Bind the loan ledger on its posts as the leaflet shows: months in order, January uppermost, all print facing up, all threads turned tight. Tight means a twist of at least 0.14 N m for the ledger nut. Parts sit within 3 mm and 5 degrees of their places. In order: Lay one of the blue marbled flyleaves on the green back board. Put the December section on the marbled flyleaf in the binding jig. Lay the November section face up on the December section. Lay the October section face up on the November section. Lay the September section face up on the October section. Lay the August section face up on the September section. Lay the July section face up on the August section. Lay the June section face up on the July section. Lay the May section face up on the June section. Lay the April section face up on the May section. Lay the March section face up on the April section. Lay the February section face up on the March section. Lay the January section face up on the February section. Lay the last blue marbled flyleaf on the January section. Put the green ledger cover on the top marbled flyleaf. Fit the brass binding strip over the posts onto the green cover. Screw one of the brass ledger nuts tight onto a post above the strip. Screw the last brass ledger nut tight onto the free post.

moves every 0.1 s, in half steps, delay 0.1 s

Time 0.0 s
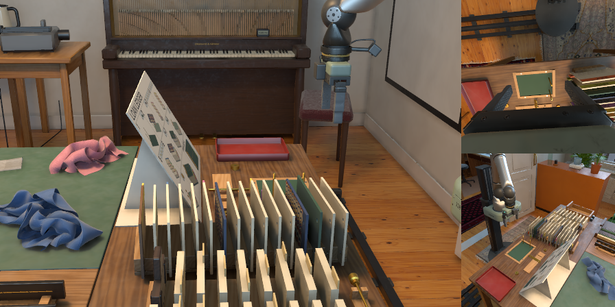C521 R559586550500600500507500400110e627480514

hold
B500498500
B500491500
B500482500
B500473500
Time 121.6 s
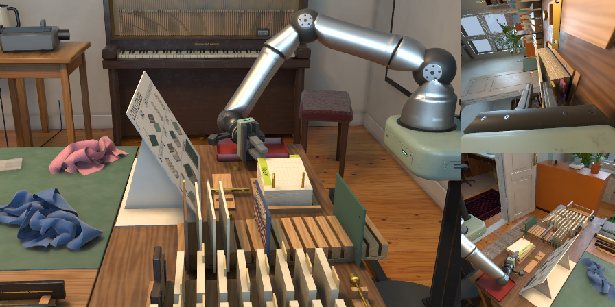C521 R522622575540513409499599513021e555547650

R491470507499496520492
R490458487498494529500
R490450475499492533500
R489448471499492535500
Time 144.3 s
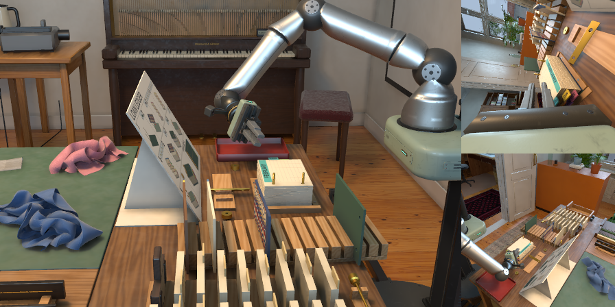C521 R517610573537522410458591505013e559538652

R473484444493498535500
R467490434494498537500
R464494429496498537500
R464494425495498535500
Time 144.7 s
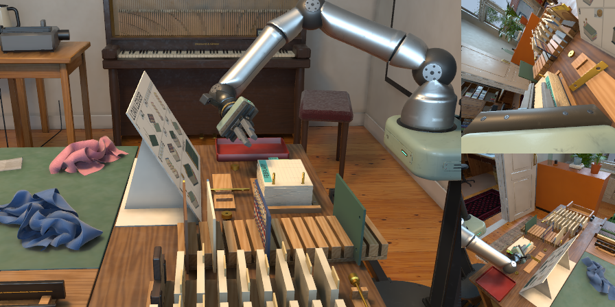C521 R510607559532528409434576500013e556538646

R464494425493496535500
R462492425494496537500
R464494425494498537500
R464494425494498537500e485522466
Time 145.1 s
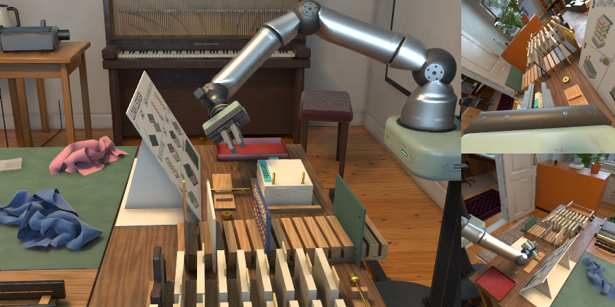C521 R502606541526531409416554494013e553541636

R464498427496498537500
R465504431495498535500
R467508432493498535500
R468514436494498537500
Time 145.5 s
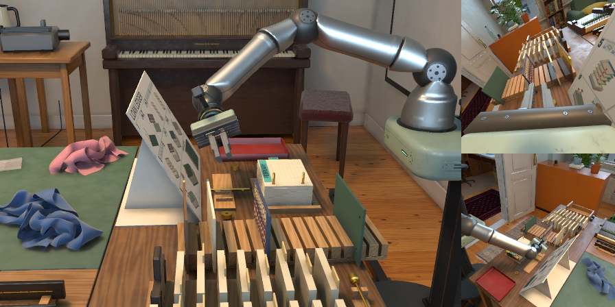C521 R495606527520534408406531491013e550545630

R470516440493498535500
R471516444495498533500
R477512457496500525500
R488506474496500515500
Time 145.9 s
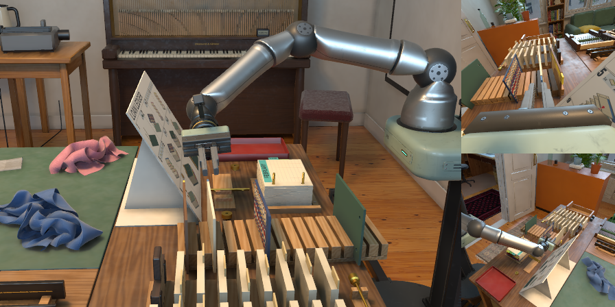C521 R489609514513534407401505488013e547553620

R494504489499500508500
hold
hold
hold
R501504492
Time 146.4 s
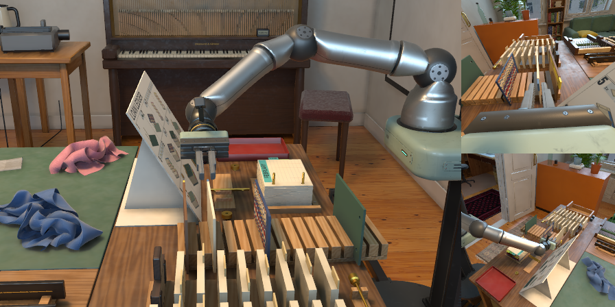C521 R488610512511534407401500488013e547555618

R501508484
R502512473
R503514467
R504514463
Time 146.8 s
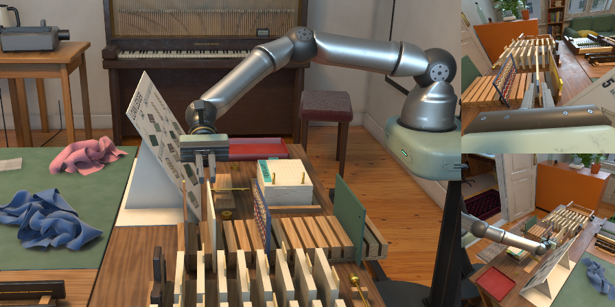C521 R488612507511534407401500488013e546557613

R503512467
R504508475
R503508483
R501504492
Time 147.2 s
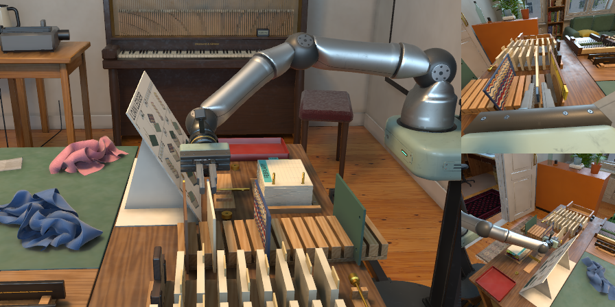C521 R489614501511534407401500488013e546560609

hold
hold
R500500500500500498487
hold
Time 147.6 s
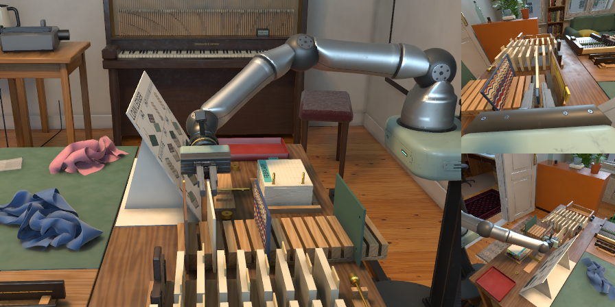C521 R489615500511534407401500488013e546560609

hold
hold
R500498500
R500490500
R500476500500500500500
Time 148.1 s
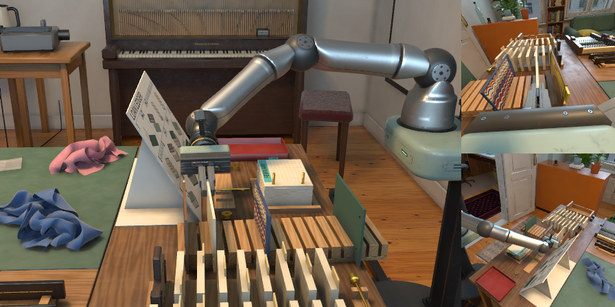C521 R489614500511534407401501488004e546559608

R499456508
R499440516
R497426533
R495418545
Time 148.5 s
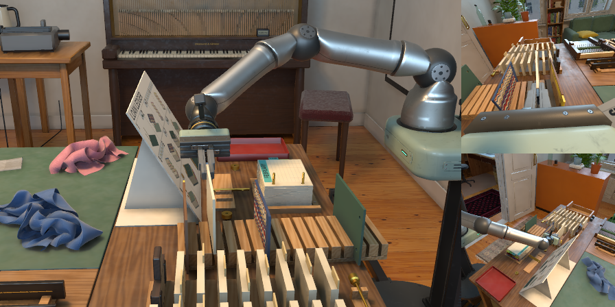C521 R488601504511534407401501488004e548550612

R495416556
R497422559500500498500e515450546
R504440562500500490500
R513460567501500482500
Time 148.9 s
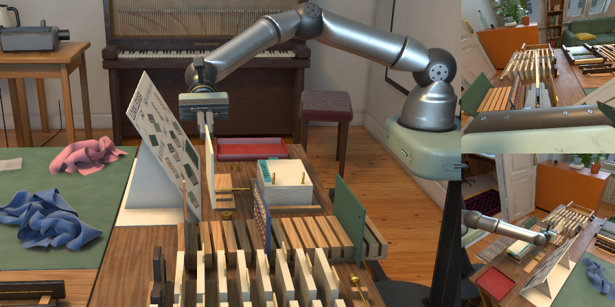C521 R488585517512534407401504489004e551538622

R521482570502500473500
R528496573501500467500
R532504572502500463500
R534504572502500463500
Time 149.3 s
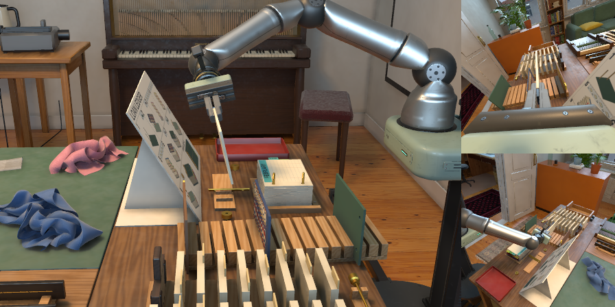C521 R494583533520532407405528490004e555533632

R534506574502500463500
R532506574504500463500
R532506572504500463500
R533510568502500463500e512500541
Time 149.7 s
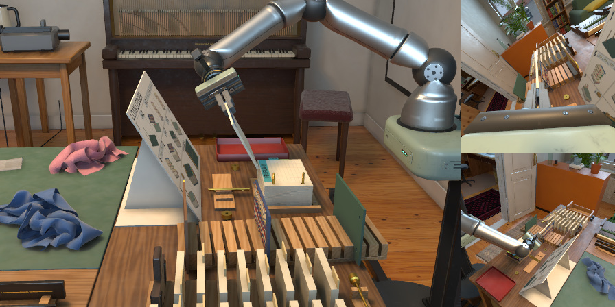C521 R501584550528528408416554491004e558530641

R531516558502500463500e508508535
R529522544502500463500
R527530528502500463500
R526536522504500463500
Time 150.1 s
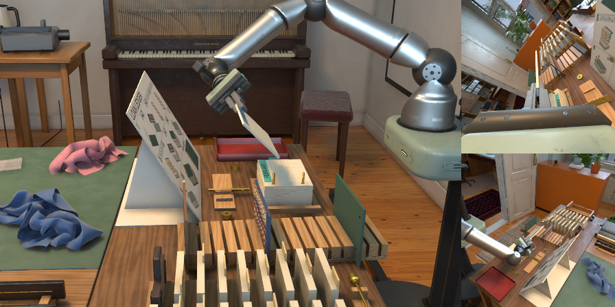C521 R508589560534521408435576493004e559532647

R527538518505500465500
R527538516503502465500
R525538516502502463500
R525540518502500463500
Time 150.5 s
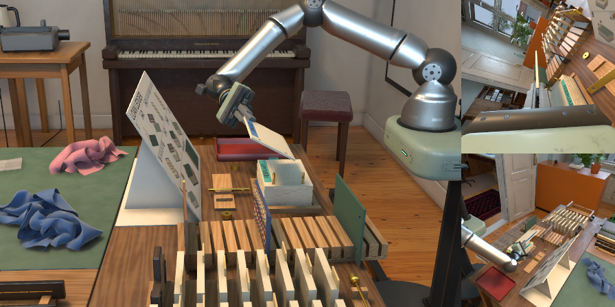C521 R514598564538513408459591496004e558537649

R527538518502500463500
R525538516504502463500
R525538516505500465500
R523538515503500467500
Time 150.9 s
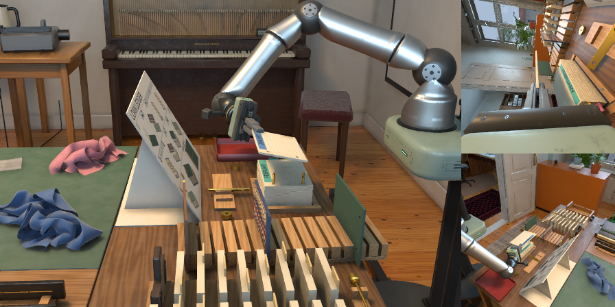C521 R519606568540505409486599499004e556543651

R518536511502500473500e496532515
R511534508501500484500e496530511
R505526505501500492500
R502516500
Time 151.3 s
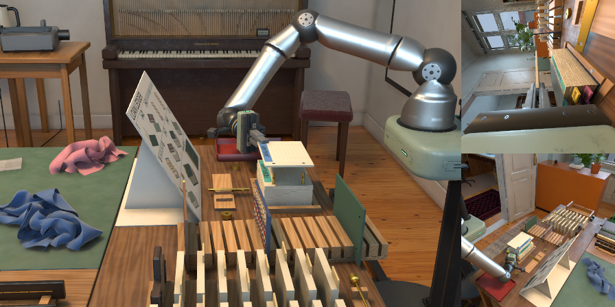C521 R522614570540500409500600500004e555549652

R500508500
hold
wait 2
R502502500
R502504500500502500500
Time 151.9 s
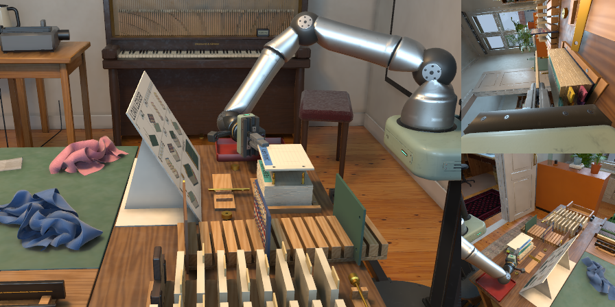C521 R522615570540500409500600500004e555550652

R502506500502502500500
R500508502506500499500
R500510500510500500500
R502510500510500500500
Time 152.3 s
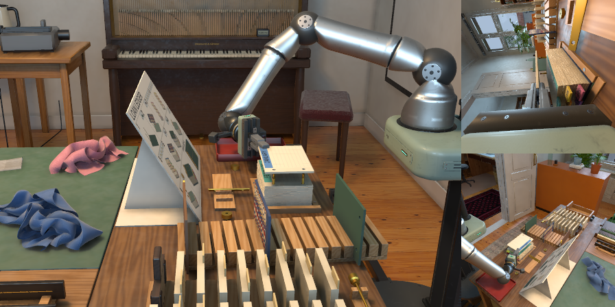C521 R522616570540504408500600504004e555548652

R504508499508500501500
R504508499506500501500
R498506498506500499500
R491506497506498499500
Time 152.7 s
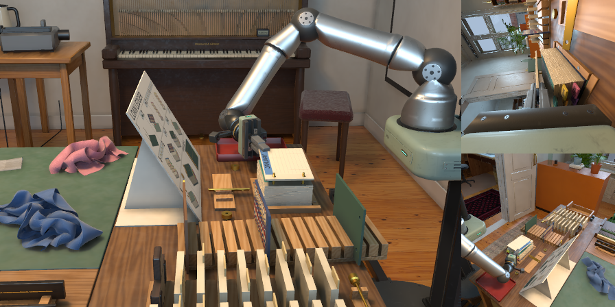C521 R523618570539509408499600509004e555546651

R494506499506500501500
R502502500
hold
R502500500
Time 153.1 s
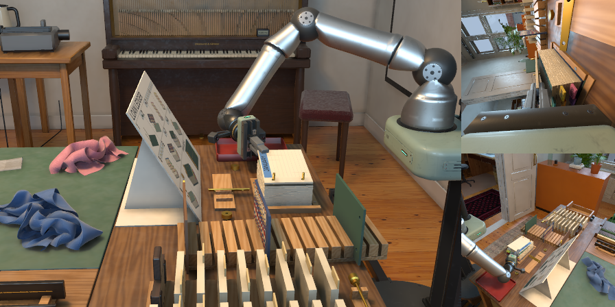C521 R522619570539512409499599512004e555546650

hold
hold
R500500500500500500510
R500500500500500500509
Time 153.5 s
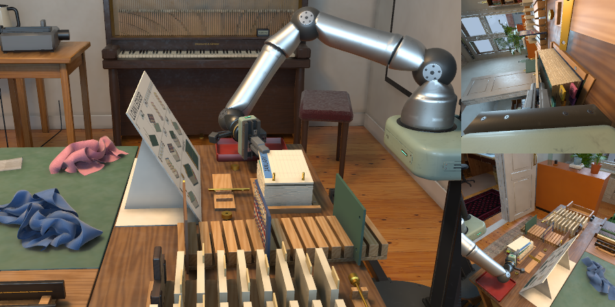C521 R523619570539512409499599512004e555546650

hold
hold
R500500502
R499500508
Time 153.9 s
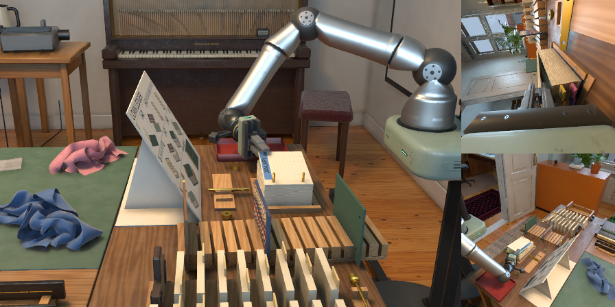C521 R523619570539512409499599512013e555546650

R497500519
R495498533
R495498545
R495498547500498502500
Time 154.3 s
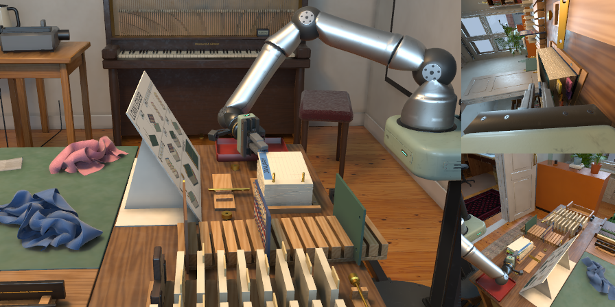C521 R522619577539512409499599512013e556546653

R494498541499498506500
R494490523496498515500
R497482505496498523500
R498476488496498529500
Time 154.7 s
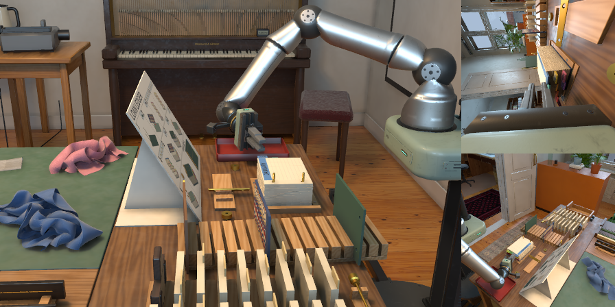C521 R521617583539513409491599511013e557545655

R497472482495496533500
R497472478493496535500e513474504
R496474474495498535500e513474506
R496478464496498537500
